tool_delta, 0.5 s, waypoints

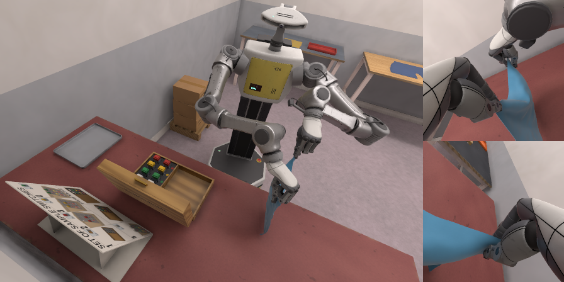R 283 585 306, -10 93 -34, 67 -19 -71, 0, tips 17 40 135, 19 54 135, 7 48 68, -11 47 60. L 385 534 484, -12 95 -27, 16 29 94, 0, tips 19 -50 133, 17 -59 137, 7 -49 68, -11 -47 60. Base. Camera 847, 7 71 70, 100 -10 0

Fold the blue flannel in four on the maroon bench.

R492530466499480491500t507546474i509459472m500500500r500499500 L491520504492496462501t506462477i511548469m500500501r500500500 B500500500
